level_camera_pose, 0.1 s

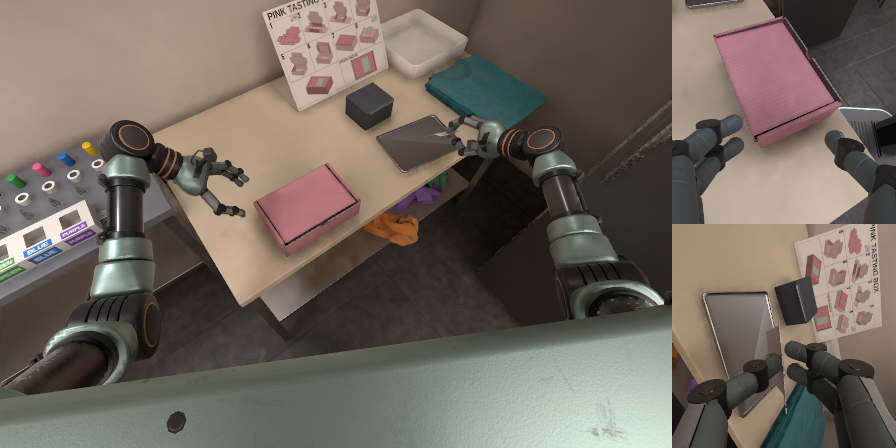R 310 585 604, -50 50 71, -10 -85 52, 2, tips 0 -10 144, 12 9 146, -12 10 147. L -224 587 406, 64 76 7, 13 -2 -99, 74, tips 0 46 146, 12 -45 146, -12 -45 147. Base. Camera 747, 0 87 49, 100 0 0
R577646401450550571490415552002t500500500i500500500m500500500 L444647351564576507513498401074t500500500i500500500m500500500 B500500500

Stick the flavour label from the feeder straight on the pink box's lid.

R578646401450550571490415552002i500499500m500499500 B500502498
